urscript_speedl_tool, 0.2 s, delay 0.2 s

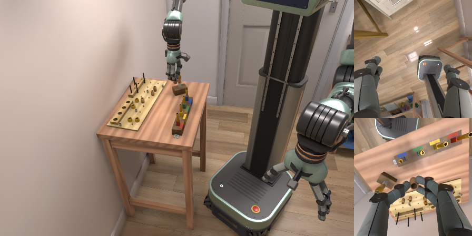R -49 671 1097, -2 100 -3, -51 -4 -86, 10, tips 0 -14 146, 12 13 147, -12 14 147. L 256 581 375, 0 100 0, -72 0 69, 126, tips 0 75 145, 12 -74 147, -12 -74 147. Base. Camera 850, -4 65 76, 100 6 0

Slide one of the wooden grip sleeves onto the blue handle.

speedl(in_tool([0.050, -0.032, 0.046, -0.02, 0.02, -0.08]), a=5) # right
rq_move(255) # right
set_thumb([0.000, 0.000, 0.000]) # right
set_index([0.000, 0.000, 0.000]) # right
set_middle([0.000, 0.000, 0.000]) # right
speedl(in_tool([-0.002, -0.002, 0.000, 0.00, 0.00, 0.00]), a=5) # left
rq_move(0) # left
set_thumb([0.000, 0.000, 0.000]) # left
set_index([0.000, 0.000, 0.000]) # left
set_middle([0.000, 0.000, 0.000]) # left
set_base([0.000, 0.000, 0.00])
